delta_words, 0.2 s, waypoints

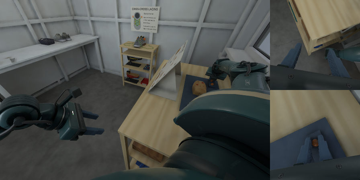R 582 431 657, 37 80 46, 77 0 -63, 16. L -141 341 222, 54 77 35, 51 3 -86, 60. Base. Head -39 39. Camera 1230, 0 63 78, 100 0 0

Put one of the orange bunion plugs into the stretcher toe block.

R up 6 close 16 L right 1 down 1 tipaway 0 B500500500
